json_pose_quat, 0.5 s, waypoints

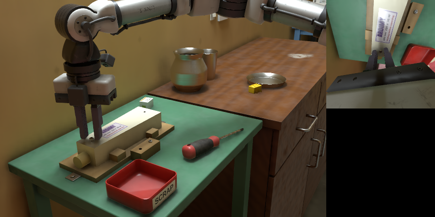R 747 327 856, 0 0 -100, -92 -40 0, 20. Base. Camera 243 770 1179, 54 -75 -39, -82 -57 -3
{"arm": {"position": [0.747, 0.327, 0.856], "rotation": [0.002, 0.835, -0.550, 0.001], "gripper": 0.020}, "base": [0.000, 0.000, 0.000]}

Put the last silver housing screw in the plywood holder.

{"arm": {"position": [0.747, 0.327, 0.850], "gripper": 0.016}}
